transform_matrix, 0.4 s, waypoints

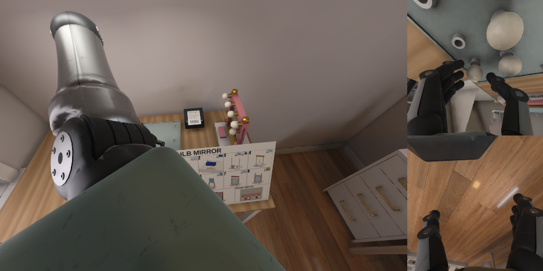R 92 -351 411, 0 -12 -99, 100 4 -1, 126, tips 0 -79 143, 23 77 145, 0 78 144, -23 78 145. L 200 512 809, 15 -44 -88, 93 38 -3, 43, tips 0 31 145, 23 -29 147, 0 -30 147, -23 -29 147. Base. Head 49 53. Camera 101 58 1527, 40 45 -80, 75 -66 0
right matrix: -0.036 0.999 -0.003 0.092 0.992 0.035 -0.119 -0.351 -0.118 -0.007 -0.993 0.411; gripper: 0.126; thumb: 0.000 -0.079 0.143; index: 0.023 0.077 0.145; middle: 0.000 0.078 0.144; ring: -0.023 0.078 0.145
left matrix: -0.348 0.926 0.149 0.200 0.813 0.377 -0.444 0.512 -0.467 -0.033 -0.884 0.809; gripper: 0.043; thumb: 0.000 0.031 0.145; index: 0.023 -0.029 0.147; middle: 0.000 -0.030 0.147; ring: -0.023 -0.029 0.147
base: 0.000 0.000 0.000
head: 0.849 0.921

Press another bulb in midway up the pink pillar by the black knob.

right matrix: -0.036 0.999 -0.002 0.092 0.992 0.035 -0.118 -0.351 -0.118 -0.006 -0.993 0.411; thumb: 0.000 -0.080 0.143
left matrix: -0.347 0.926 0.150 0.200 0.813 0.377 -0.444 0.512 -0.467 -0.032 -0.884 0.809; gripper: 0.029; thumb: 0.000 0.024 0.145; index: 0.023 -0.022 0.147; middle: 0.000 -0.022 0.147; ring: -0.023 -0.022 0.147
head: 0.847 0.921
